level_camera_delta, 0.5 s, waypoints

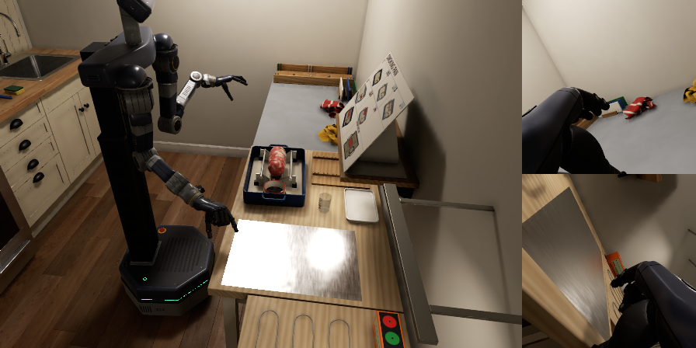R -126 906 937, 28 76 -58, 90 -42 -12, 61, tips 15 -4 124, 15 100 125, 6 44 74, -10 40 66, -21 39 60. L -116 786 1906, 68 73 6, -68 66 -32, 96, tips 15 9 124, 21 -103 125, 4 -104 125, -12 -104 122, -27 -102 104. Base. Camera 961, 1 57 82, 100 -1 0

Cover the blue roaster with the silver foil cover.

R515565480500500500498t500500500i500496501m500500500r500500500l500500499 Lt500499500i500501500m500500499r500500500l500499499 B500500500
